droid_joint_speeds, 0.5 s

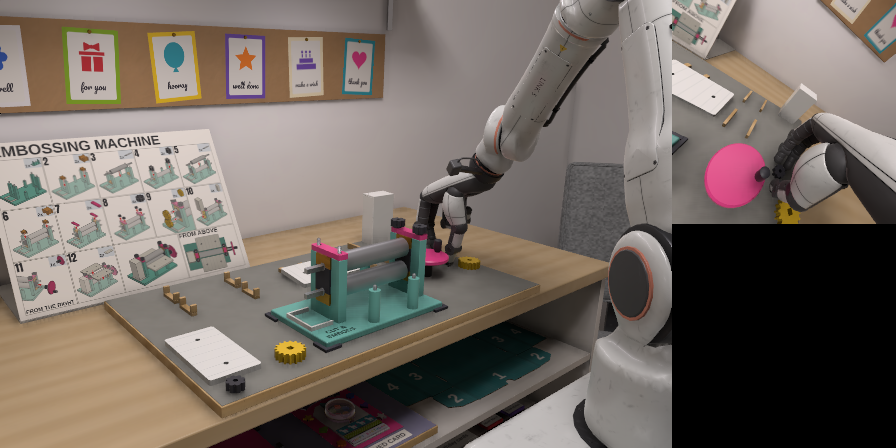R joints 33 17 114 43 23 -73, 603 -260 38, 3 0 -100, 99 -15 3, 26, tips 21 43 177, 34 90 178, 9 90 178, -14 57 94, -30 56 84. Torso joints 476. Base. Camera -160 634 415, 75 -61 -27, -63 -78 2

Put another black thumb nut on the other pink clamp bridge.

[0.00, 0.00, 0.00, 0.00, 0.00, 0.00, 0.99, 0.000, 0.006, -0.001, -0.001, -0.011, 0.000, 0.000, -0.012, -0.002, 0.000, 0.000, 0.000, 0.000, 0.000, 0.000, 0.000, 0.000, 0.000, 0.000]
